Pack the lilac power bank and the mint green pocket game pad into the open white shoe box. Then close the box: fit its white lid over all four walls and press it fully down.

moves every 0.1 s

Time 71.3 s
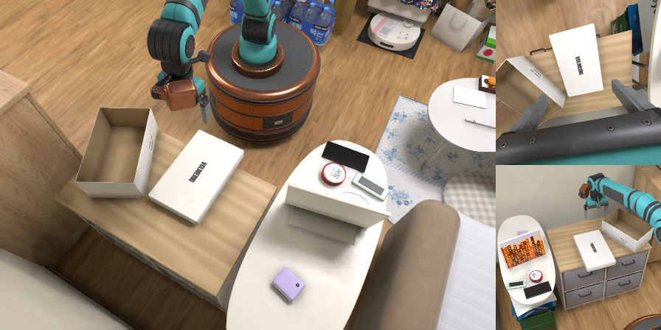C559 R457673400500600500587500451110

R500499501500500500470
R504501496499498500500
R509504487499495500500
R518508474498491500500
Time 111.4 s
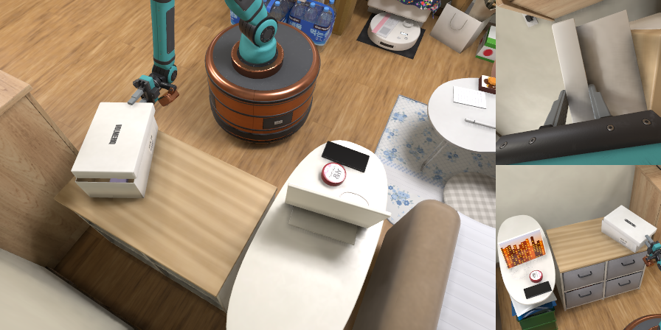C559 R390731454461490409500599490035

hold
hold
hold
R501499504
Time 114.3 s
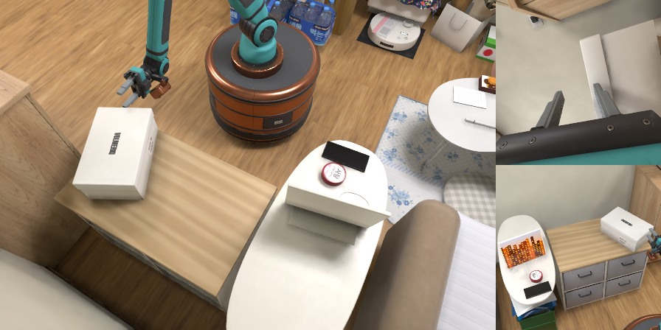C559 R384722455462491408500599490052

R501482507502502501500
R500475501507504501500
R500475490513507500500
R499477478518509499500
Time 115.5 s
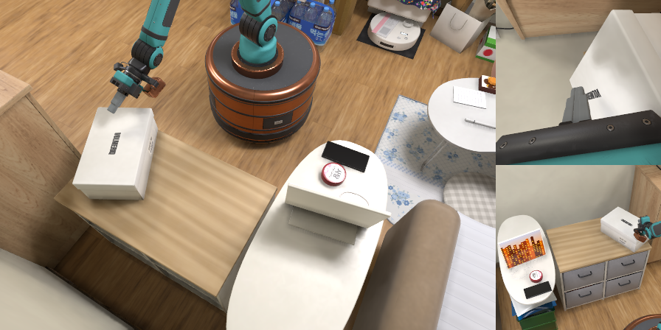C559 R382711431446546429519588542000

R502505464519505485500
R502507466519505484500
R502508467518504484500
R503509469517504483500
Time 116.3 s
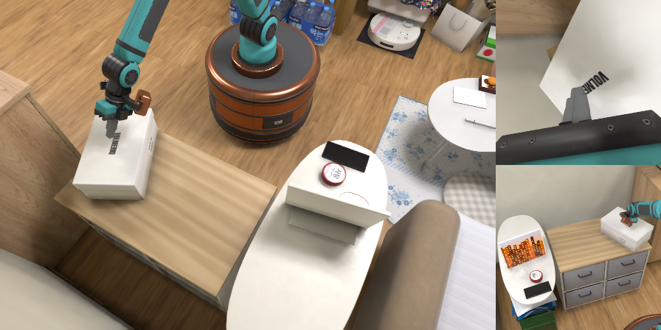C559 R383719411466584458551554567000

R503519488508500491500
R502516494
R501513498502500498500
R500512500
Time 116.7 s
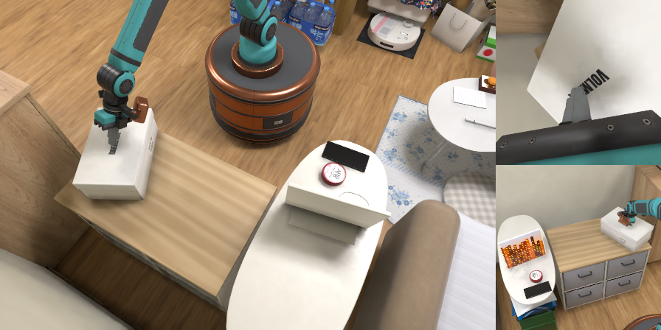C559 R384725409471588463554547570000

R500511501
R500510500
R501511500
R501511500
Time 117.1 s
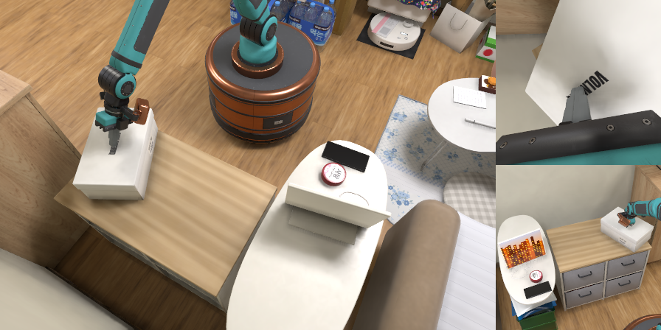C559 R384726409471588462553548570000

hold
hold
hold
R500500500
R500490501
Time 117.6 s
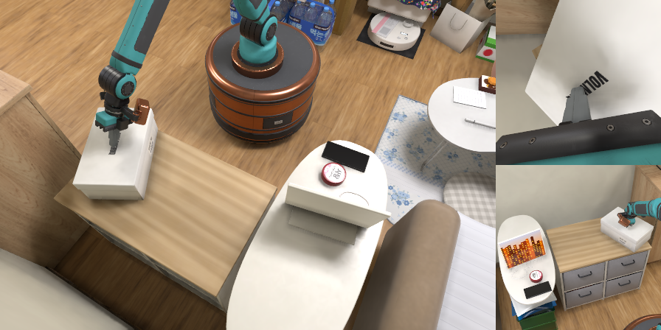C559 R384726409471588463554547570000

R501474501
R502457502
R506443507
R511440513500500500540
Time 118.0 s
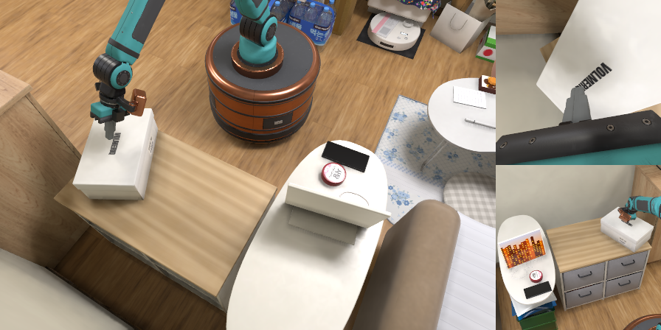C559 R385714410471588463554547570000

R516444521500500500540
R521448527500500500540
R523453530500500500540
R522457529500500500540
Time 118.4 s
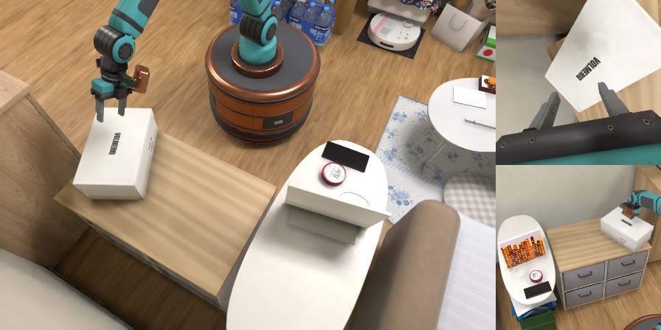C559 R391697418471588463554547570077

R518465524500500500540
R514474518500500500524
R509485511
hold
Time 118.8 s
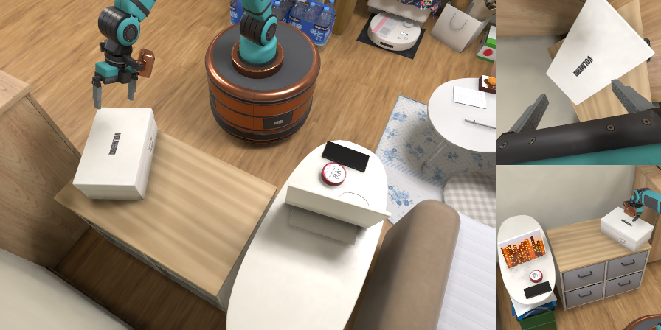C559 R395689424471588463554547570110

R502496502
hold
hold
hold
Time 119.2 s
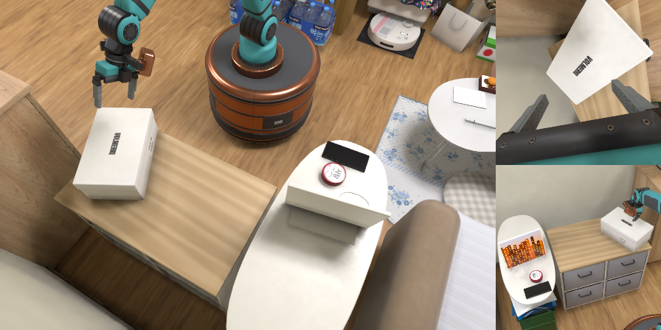C559 R395689424471588463554547570110

hold
hold
hold
hold
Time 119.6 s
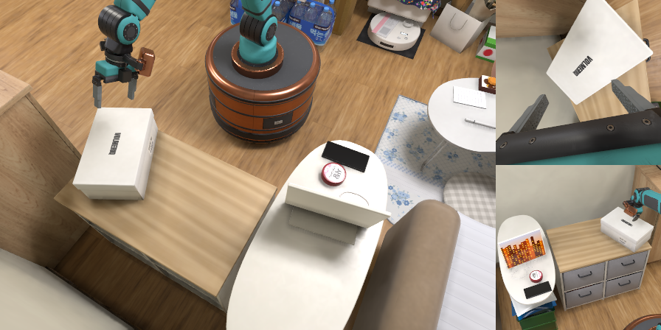C559 R395689424471588463554547570110

hold
hold
hold
hold
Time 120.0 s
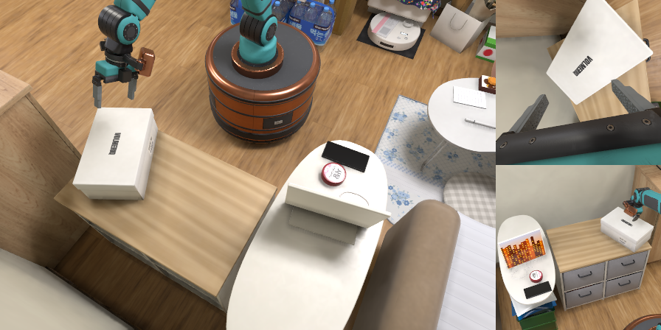C559 R395689424471588463554547570110

done
